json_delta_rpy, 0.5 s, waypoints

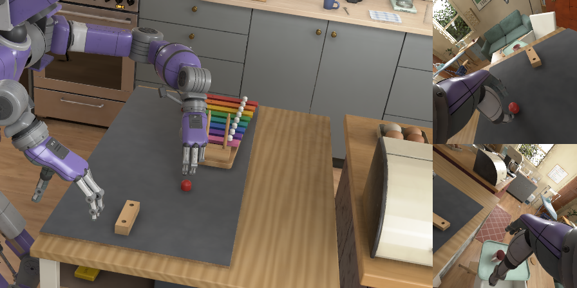R 388 -434 1097, 0 0 -100, 100 0 0, 96, tips 15 -12 123, 21 106 124, 4 106 125, -13 107 122. L 547 9 957, 0 0 -100, -31 95 0, 37, tips 15 -21 125, 23 -73 126, 6 -73 125, -10 -40 66. Base. Camera 723 -1346 1767, -7 88 -48, 98 14 12

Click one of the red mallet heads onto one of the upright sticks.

{"right": {"position": {"x": -0.3, "y": 0.2, "z": 0.3}, "rotation": {"roll": 0.1, "pitch": -0.1, "yaw": 0.0}}, "left": {"position": {"x": 4.8, "y": -7.3, "z": -20.5}, "rotation": {"roll": -0.1, "pitch": -0.1, "yaw": 0.1}, "thumb": {"thumb_x": 0.1, "thumb_y": 0.2, "thumb_z": 0.0}, "middle": {"middle_x": -0.1, "middle_y": 0.5, "middle_z": 0.0}, "ring": {"ring_x": 0.0, "ring_y": 0.0, "ring_z": -0.3}}}
